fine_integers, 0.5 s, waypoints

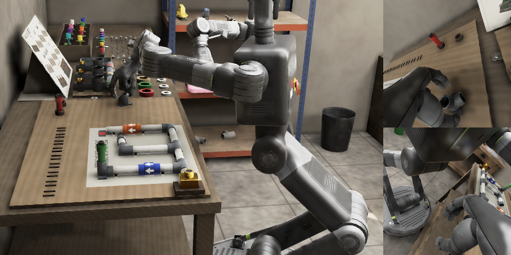R 276 -211 949, -3 -1 -100, -47 88 0, 42, tips 15 18 124, 24 75 125, 6 75 125, -10 40 66, -21 39 60. L 568 -60 916, 0 0 -100, -60 -80 0, 60, tips 15 -9 124, 23 -84 126, 6 -85 126, -10 -40 66, -21 -39 60. Base. Camera -215 1700 1571, 26 -89 -38, -96 -29 2
27570,-21070,94883,7472,-30191,51,4201,1509,1818,12427,2376,7517,12524,613,7520,12503,-959,4024,6600,-2132,3906,5959,56845,-5996,91626,-29758,9917,-13,6046,1476,-905,12449,2332,-8437,12551,635,-8465,12552,-963,-4030,6579,-2100,-3895,5981,0,0,0

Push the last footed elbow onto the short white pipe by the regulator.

27572,-21070,94885,7471,-30194,46,4234,1516,1828,12427,2374,7524,12522,616,7551,12502,-964,4023,6607,-2113,3907,5968,56890,-5997,89295,-29819,9945,82,2506,1480,-2896,12459,2334,-6759,12558,633,-6801,12559,-985,-4024,6538,-2070,-3895,5983,-1,11,4
